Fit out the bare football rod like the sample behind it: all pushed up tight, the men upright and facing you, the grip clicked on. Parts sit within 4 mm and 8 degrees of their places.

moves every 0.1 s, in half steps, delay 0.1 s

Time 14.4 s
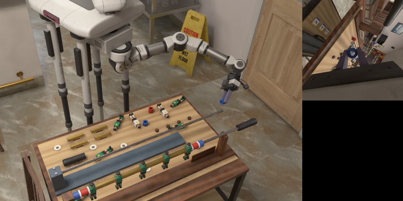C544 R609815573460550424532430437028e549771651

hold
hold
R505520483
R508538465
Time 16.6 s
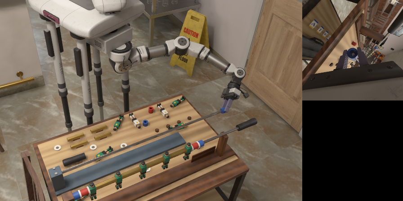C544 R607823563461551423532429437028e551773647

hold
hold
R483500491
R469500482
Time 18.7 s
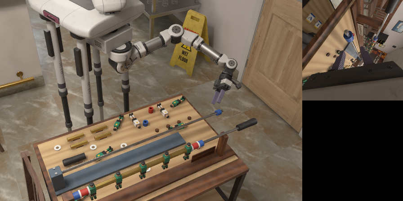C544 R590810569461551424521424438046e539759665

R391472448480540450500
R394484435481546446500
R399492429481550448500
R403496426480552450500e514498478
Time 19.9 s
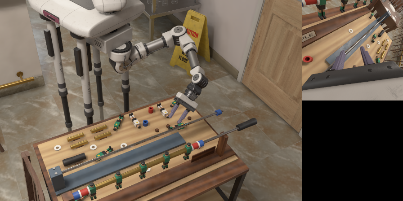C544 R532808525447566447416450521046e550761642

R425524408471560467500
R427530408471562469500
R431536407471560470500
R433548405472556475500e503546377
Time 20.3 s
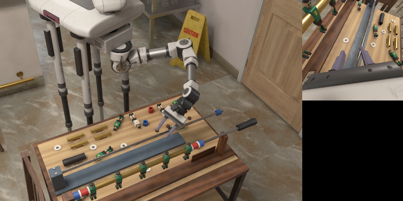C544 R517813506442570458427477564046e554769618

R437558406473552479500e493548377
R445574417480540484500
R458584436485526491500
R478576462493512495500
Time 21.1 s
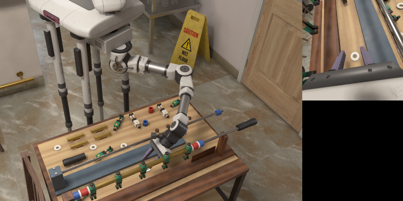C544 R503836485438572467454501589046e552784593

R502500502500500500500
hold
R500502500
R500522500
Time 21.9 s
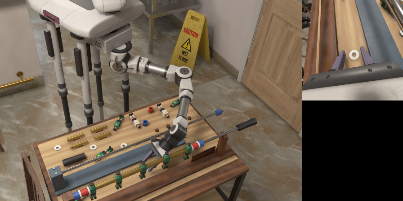C544 R503843485438572468454501589046e552789593

R500514500500500500460
R500504500500500500500
R500500500500500500462
hold
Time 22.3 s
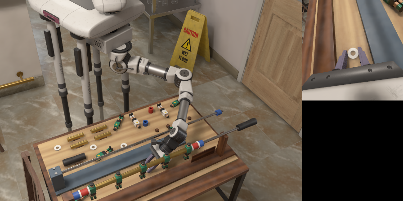C544 R503846485438572467454501589032e552791593

hold
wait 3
R500474500
R500446502
R506412513504494503500
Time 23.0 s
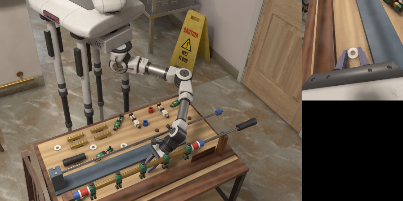C544 R503843485438571467454501589032e552788593

R511394530511488506500e508428534
R525392557518478511500
R536406582526468515500
R554428599533454520500
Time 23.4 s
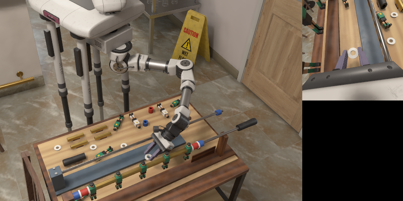C544 R506823493439572466444491582032e554773605

R563444604536444525500
R573460606536438529500
R579470607535438531500e480452628
R587478605533438532500
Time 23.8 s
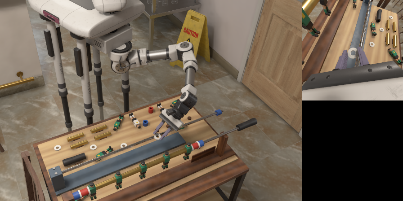C544 R520812514442570459421463549032e552763631

R592484601533438532500
R597490598533438534500
R600494593530438536500
R602498589528440539500
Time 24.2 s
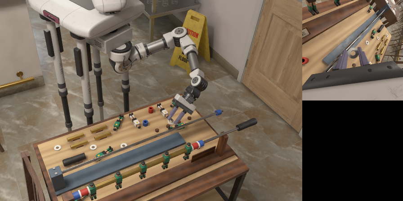C544 R538809534446567450422438501032e545757653

R607502586527440541500e470488556
R611506582527442543500e475488540
R612508579525442543500e483492526
R615510573525444545500
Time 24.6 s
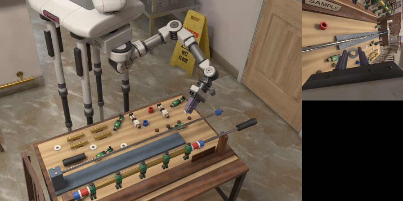C544 R560810552450563440451423460032e540756662

R618512569524444549500
R621516564522446550500
R624518558518450548500
R627520551513456541500
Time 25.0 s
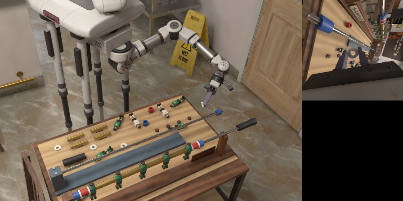C544 R584812566456557431499422437032e542760661

R627524542510464534500
R617530527506476523500
R598532509502486514500
R558534484
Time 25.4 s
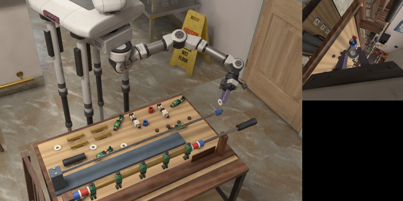C544 R609816573460552425530430436032e550773648

R518530467
R485522459498500498500e501496496
R470514462
R476508477500498500500
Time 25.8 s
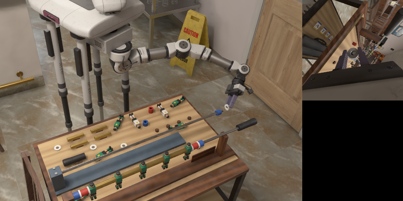C544 R612822568461551423532430437032e552774644

R490502490
hold
hold
R498500500
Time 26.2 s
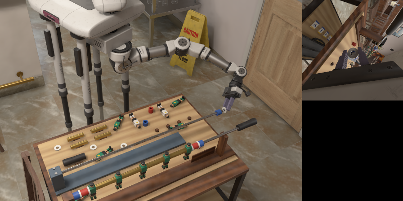C544 R610822566461551423533430437032e551774646

hold
R496500499
R494500497
R491500494
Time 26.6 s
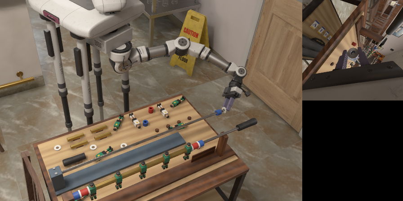C544 R609823565461551423533430437032e551773646

R491500494
R491500494
R490500496500500498500
R489500496
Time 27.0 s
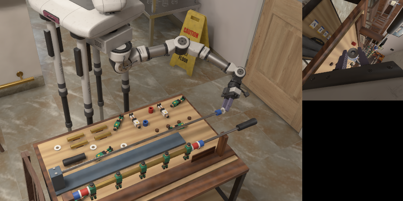C544 R607823564461551423533430437032e550772648

R491500494
R494500497
hold
hold
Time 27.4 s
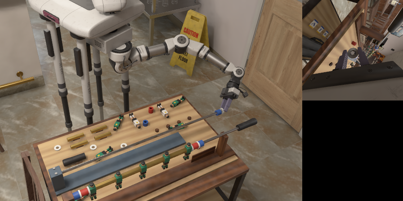C544 R606823564462551423532430437032e550772649

hold
R489500494
R480500488500500500516
R482500489
R491500494
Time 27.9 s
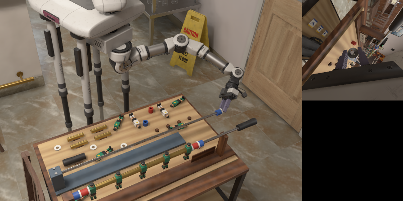C544 R603823562462551423532430437032e549770650

R496500497
hold
hold
hold
hold
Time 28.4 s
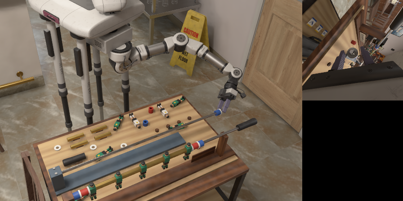C544 R602823562462551423532430437048e549770651

R499484518
R495464538498502498493
R487440563496510487500
R475430573490522474500
R461434558487532459500
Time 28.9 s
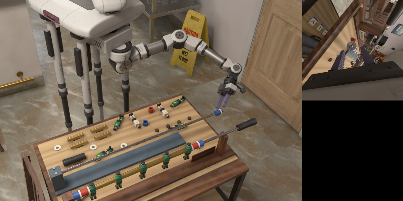C544 R601814570461552424525427437042e544764658

R448448528486540453500e467460539
R442468486485546449500e481468517
R445486456483550446500
R450500438481554448500
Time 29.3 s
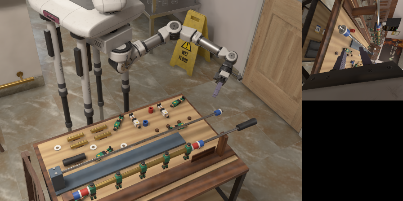C544 R590805574459558430481419444041e540758664

R457504434480554450500
R461508430480554452500
R466512427478556451500
R468514425476558453500
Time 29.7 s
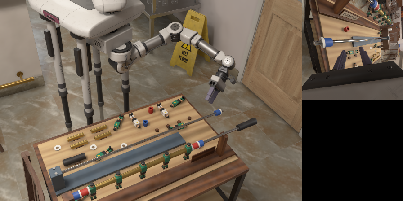C544 R582806560455564438437428471041e544761658

R470516426475558457500
R474518428475558459500e528526444
R476522429472558461500e527526440
R478526427472558463500
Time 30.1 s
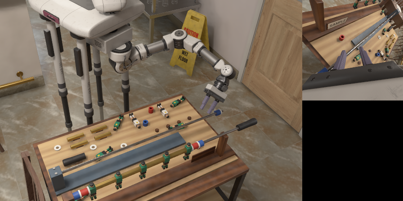C544 R576810545451569447415450515041e550767646

R478530427470560462500
R480536429470560464500
R481544432467560466500
R485564434471552470500
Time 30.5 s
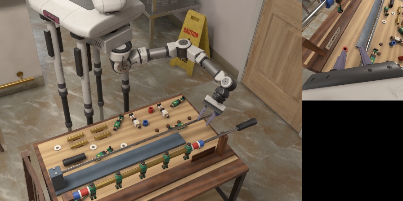C544 R572816531447571454422479558041e554776632

R488580441474544477500
R492576462482528485500
R497560485491512492500
R500532498
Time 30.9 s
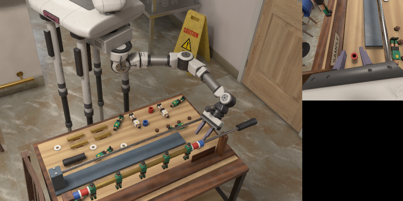C544 R570830521445572458439500579041e556786623

R500512500
hold
hold
R500524502
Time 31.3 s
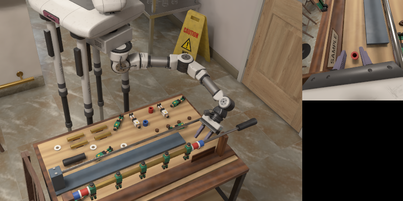C544 R569833521445572457439501579041e556787624

R500548500
R500560500e498522498
R500550500500500500460
R500532500
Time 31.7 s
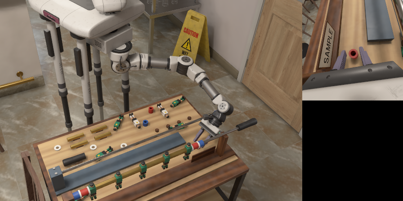C544 R569843521445572457439500579041e555791623

R500514500
hold
hold
hold
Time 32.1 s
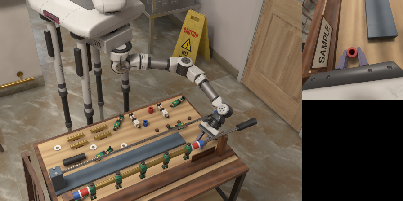C544 R569845521445572457439500579027e555792623

hold
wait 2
R500478500
R500450500502498502500
R501414504505492505500
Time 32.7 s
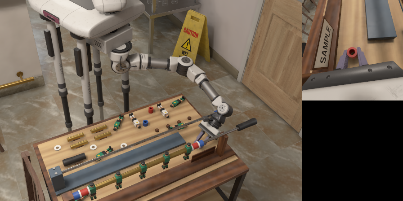C544 R570841521445572457439500579027e556790623

R503394509512482512500
R507384517521464520500
R512390526527450529500
R518402538529444533500e490434545
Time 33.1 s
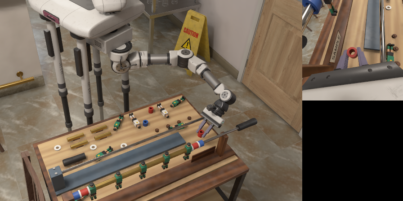C544 R571819524446571454423482562027e555777628

R522414547528442537500e485438552
R527428555528442539500e482446556
R531438564525442541500
R538450572525444541500
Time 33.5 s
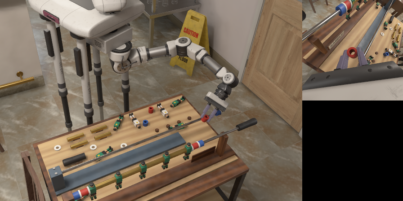C544 R576803535449567445415452521027e552766639

R541462576525444543500
R545476577525446545500
R549488580522446547500
R553500578522446549500e483492540
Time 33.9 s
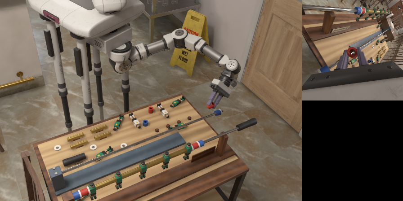C544 R585798550453561437434428480027e547762650

R556508575520448548500e487494530
R559518571520450550500
R562530566519450552500
R563542558519452554500
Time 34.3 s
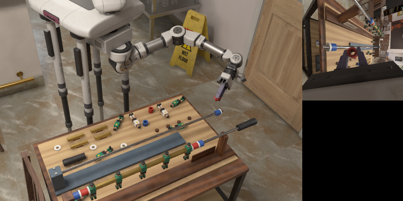C544 R597801565457555428475416451027e546763655

R565550548521456554500
R567566534521460552500
R568578518522464549500
R550578493516476533500
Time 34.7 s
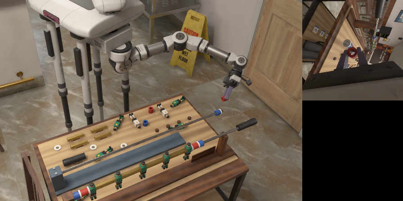C544 R611813573460550423522424439027e550772649

R524566470511486518500
R495542460505494507500
R477522468502498502500
R481506480
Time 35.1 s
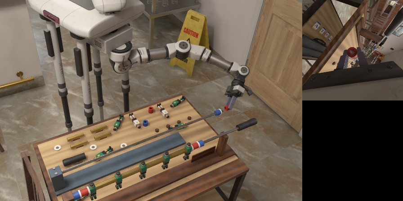C544 R612823567460550423532430437027e552777644

hold
hold
hold
R498500500
R496502497500500498500e498488502
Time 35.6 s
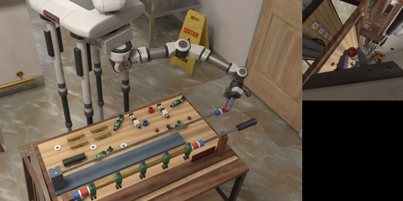C544 R611823566460551423532429437027e552777645

R494504497501498496500e499486508
R493502495
R490500496
R489500494
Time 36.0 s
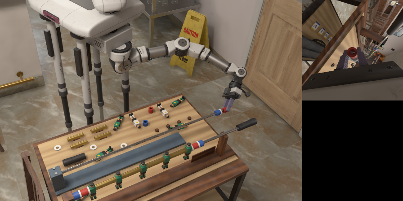C544 R609823565462551423531429437027e551775647

R489500494
R489500494
R489502492
hold
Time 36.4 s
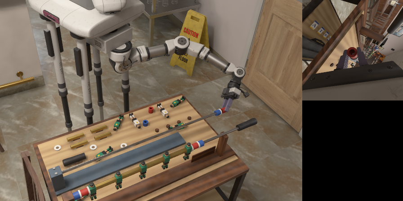C544 R607823564462551423531429437027e550774648

hold
hold
R482502489
R463500479
R457500476
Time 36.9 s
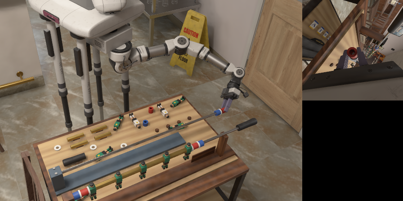C544 R605823563462551423531429437027e549772651

R465500482500500502514
R478500488
R489500494
hold
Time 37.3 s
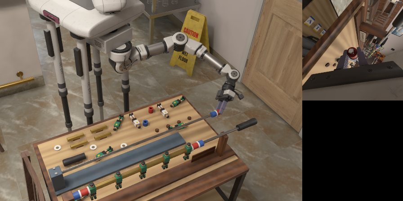C544 R598823559461551423532429437027e548771653

hold
hold
hold
hold
hold
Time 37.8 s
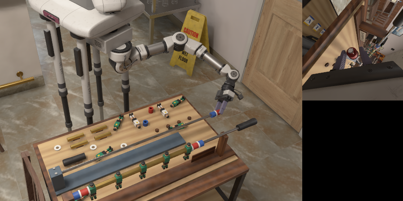C544 R598823559461551423532429437041e548771653

R499484518
R493466537500502498505
R482448554499504496500
R464442557497506491500
R432452541493512483500e450450566
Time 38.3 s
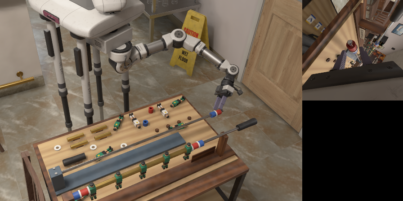C544 R596816567461551423529428437041e543765661

R400464515489520472500
R378482489485530459500
R371494471482538450500
R369502461479546446500
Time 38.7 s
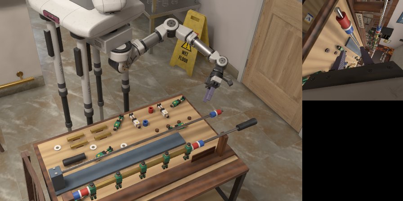C544 R575810569461554425502420441046e533758674

R370506453479548444500
R373510449479548444500e490502512
R374510445477550445500e500502500
R376512444477552447500
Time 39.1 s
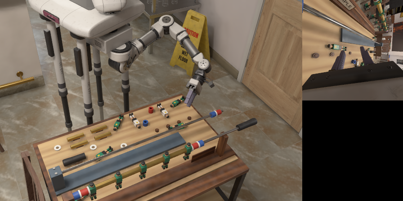C544 R549812559459559431453421460046e530758677

R376514442476552449500
R379514440478552450500
R379514440478552451500
R381516439476554451500
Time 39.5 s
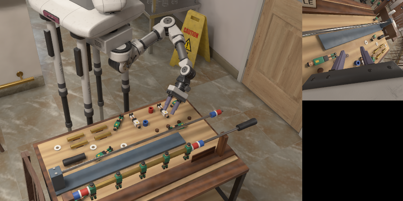C544 R524814548456564437419441496046e535758671

R381520439476554453500
R381522437476556453500
R381524437475556455500e545474384
R385530437476552461500e543490371
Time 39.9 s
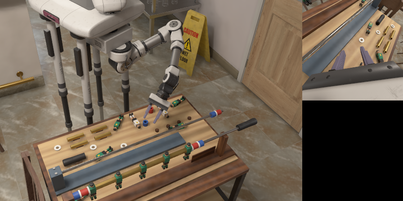C544 R500819535455569443412473538046e544753651

R389538438479546468500e540508363
R401550442486534475500e535524360
R415562451491522484500e528546373
R449562469495510493500e522556419
